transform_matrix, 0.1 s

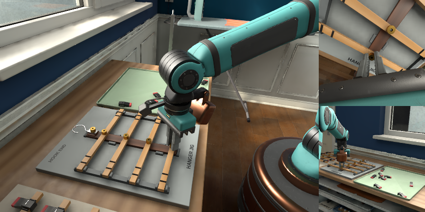R 734 317 50, 0 0 -100, 61 -79 0, 14. Base. Camera 738 764 467, 7 -83 -55, -99 -12 4
matrix: 0.795 0.607 0.003 0.734 0.607 -0.795 -0.001 0.317 0.001 0.002 -1.000 0.050; gripper: 0.014
base: 0.000 0.000 0.000

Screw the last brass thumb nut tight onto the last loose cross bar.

matrix: 0.801 0.599 0.002 0.734 0.599 -0.801 -0.002 0.317 0.000 0.003 -1.000 0.051; gripper: 0.010
